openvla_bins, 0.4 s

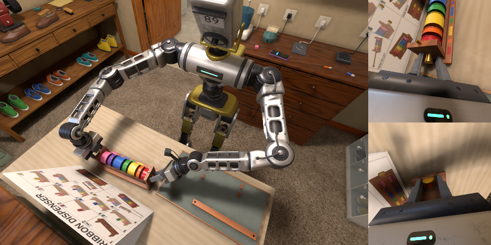R -393 150 814, 12 56 82, 38 -79 48, 38. L -126 235 753, -81 41 41, 31 -28 91, 32. Base. Camera 799, 1 -59 -81

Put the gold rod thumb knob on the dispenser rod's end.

126 128 129 69 132 121 87 129 130 126 172 142 115 75 128 128 128
